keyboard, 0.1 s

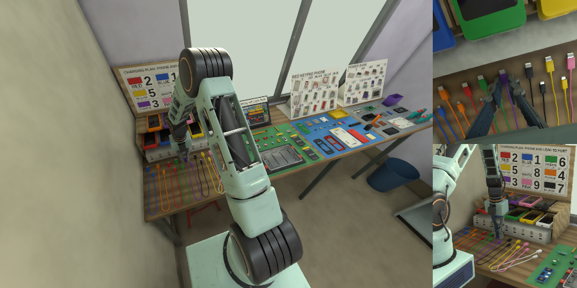R -172 688 524, -2 100 7, 95 0 33, 15. Base. Camera 710, 0 74 68, 100 0 0

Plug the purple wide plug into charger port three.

> a1 r4 x8
